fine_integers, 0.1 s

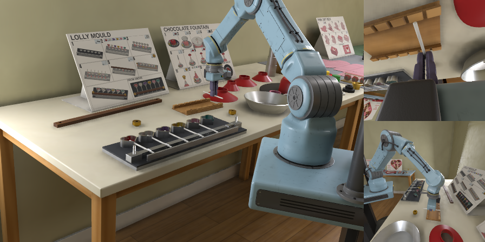R 410 -471 839, -7 5 -100, -56 -83 0, 4. Base. Camera 145 1149 1303, 22 -91 -34, -96 -26 7
41048,-47110,83923,-29776,9042,1313,355,0,0,0

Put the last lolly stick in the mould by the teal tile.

39771,-42061,85614,-29810,8916,1331,111,-4,-21,-2
